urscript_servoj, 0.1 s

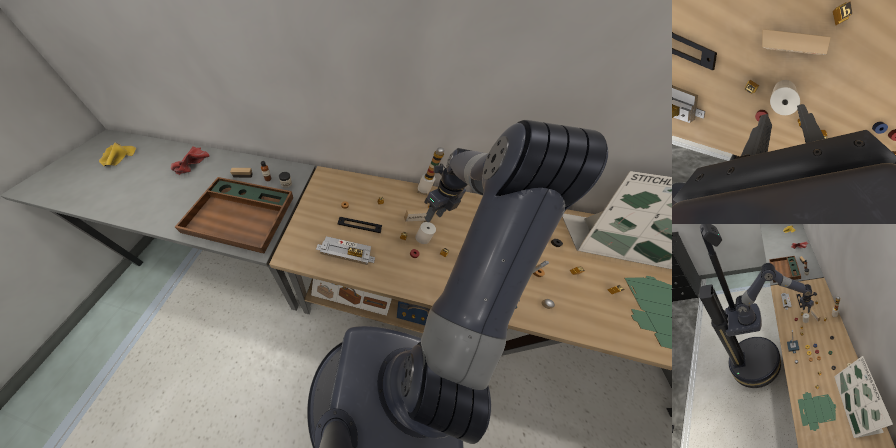R joints 5 45 76 0 59 -45, 570 -44 140, 0 1 -100, 65 -76 0, 40. Torso joints 528. Base. Camera 13 169 746, 58 14 -80, 24 -97 0
servoj([0.0873, 0.7883, 1.3207, 0.0058, 1.0299, -0.7938])
rq_move(162)
set_torso([0.528])
set_base([0.000, 0.000, 0.0000])

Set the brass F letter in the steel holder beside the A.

servoj([0.0862, 0.7878, 1.3213, 0.0058, 1.0296, -0.7930])
set_base([-0.001, -0.062, 0.0002])
